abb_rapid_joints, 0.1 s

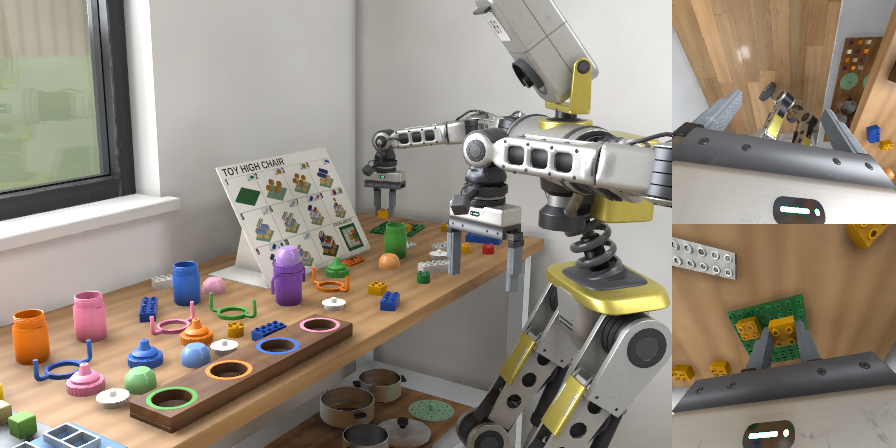R joints 102 99 -112 63 -87 81 -91, 242 -700 61, 0 1 -100, 82 -57 0, 31. L joints 124 77 -115 132 -79 92 -97, 311 290 173, 0 0 -100, 50 -87 0, 110. Torso joints 375. Base. Camera 744 1436 545, -16 -96 -23, -99 17 0
T_ROB_R: MoveAbsJ [102.3,99.1,-111.6,63.2,-87.2,80.9,-90.8], vmax, fine, tool0;
T_ROB_R: g_MoveTo 30.9;
T_ROB_L: MoveAbsJ [124.1,77.5,-114.6,132.1,-78.9,91.9,-96.7], vmax, fine, tool0;
T_ROB_L: g_MoveTo 110.0;
Set_torso [375.4];
Set_base [0.0,0.0,0.0];

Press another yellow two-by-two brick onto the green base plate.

T_ROB_R: MoveAbsJ [99.8,97.1,-116.5,60.9,-82.6,74.6,-92.1], vmax, fine, tool0;
T_ROB_R: g_MoveTo 1.3;
Set_base [0.1,-0.1,0.0];
